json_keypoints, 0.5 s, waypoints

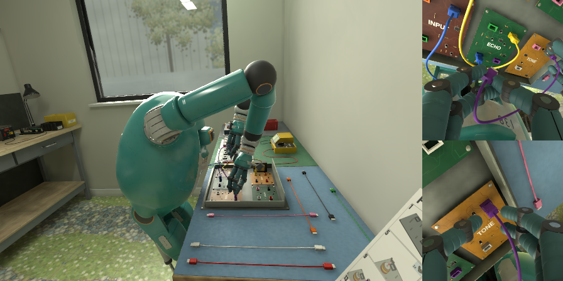R 274 -126 53, -33 -31 -89, -41 -80 44, 22, tips 0 -21 146, 12 18 146, -12 17 146. L 258 39 144, -29 -26 -92, 39 -91 13, 0, tips 0 7 143, 12 -14 148, -12 3 141. Base. Camera 305 -937 501, -13 95 -28, 99 11 -8
{"right": {"points": [313.6, -88.0, 159.3, 282.5, -108.9, 43.4, 265.1, -142.3, 61.7], "thumb": [0.0, -21.4, 145.8], "index": [11.5, 17.7, 146.0], "middle": [-11.5, 17.1, 146.4]}, "left": {"points": [292.8, 69.7, 254.8, 261.9, 29.7, 145.5, 254.2, 47.9, 142.8], "thumb": [0.0, 7.1, 143.3], "index": [11.5, -14.5, 148.2], "middle": [-11.5, 3.4, 141.2]}, "base": [0.0, 0.0, 0.000]}

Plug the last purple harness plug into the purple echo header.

{"right": {"points": [408.1, -142.6, 223.2, 374.5, -142.7, 104.9, 338.9, -176.8, 127.4], "thumb": [0.0, -26.4, 146.0], "index": [11.5, 25.4, 146.9], "middle": [-11.5, 24.8, 147.1]}, "left": {"points": [292.2, 39.4, 250.3, 261.7, 8.7, 137.8, 254.0, 27.2, 136.7], "thumb": [0.0, -20.2, 124.8], "index": [11.5, 16.6, 131.7], "middle": [-11.5, 16.2, 133.1]}, "base": [-0.1, 0.0, 0.000]}
